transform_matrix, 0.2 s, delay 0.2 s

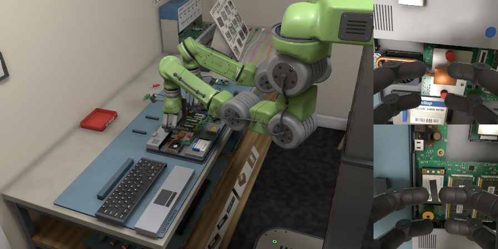R 504 -132 916, -8 1 -100, -7 100 1, 8, tips 18 -13 129, 18 11 128, -18 16 129, -18 -11 128. L 521 37 918, 0 0 -100, 6 -100 0, 19, tips 18 18 131, 18 -17 130, -18 -22 131, -18 17 130. Base. Camera -37 1088 1726, 36 -75 -55, -91 -40 -6
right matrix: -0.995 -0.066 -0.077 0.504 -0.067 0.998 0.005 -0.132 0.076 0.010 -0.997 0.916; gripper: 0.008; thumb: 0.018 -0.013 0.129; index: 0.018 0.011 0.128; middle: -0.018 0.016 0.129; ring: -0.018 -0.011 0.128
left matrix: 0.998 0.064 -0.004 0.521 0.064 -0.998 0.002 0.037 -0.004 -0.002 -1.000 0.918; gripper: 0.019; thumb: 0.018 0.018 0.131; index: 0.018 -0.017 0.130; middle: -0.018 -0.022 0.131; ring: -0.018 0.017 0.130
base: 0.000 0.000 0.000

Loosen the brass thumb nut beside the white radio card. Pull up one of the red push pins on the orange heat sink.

right matrix: -0.996 -0.001 -0.086 0.501 -0.002 1.000 0.004 -0.146 0.086 0.004 -0.996 0.915; gripper: 0.015; thumb: 0.018 -0.016 0.130; index: 0.018 0.016 0.131; middle: -0.018 0.015 0.130; ring: -0.018 -0.016 0.131
left matrix: 1.000 0.000 0.001 0.519 0.000 -1.000 -0.002 0.019 0.001 0.002 -1.000 0.917; gripper: 0.009; thumb: 0.018 0.015 0.129; index: 0.018 -0.013 0.129; middle: -0.018 -0.015 0.129; ring: -0.018 0.013 0.128
